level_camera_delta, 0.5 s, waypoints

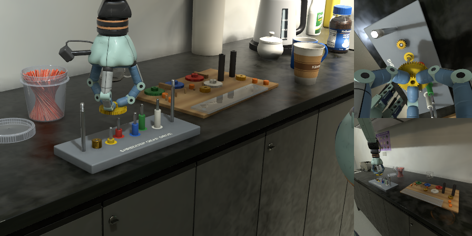R -116 357 1030, 0 100 0, 14 0 99, 12, tips 0 -14 132, 13 6 132, -12 7 132. Base. Camera 447, 1 34 94, 100 -3 0

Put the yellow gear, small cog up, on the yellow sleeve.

R495513488499500500488t500503498i496498497m504498497 B500500500
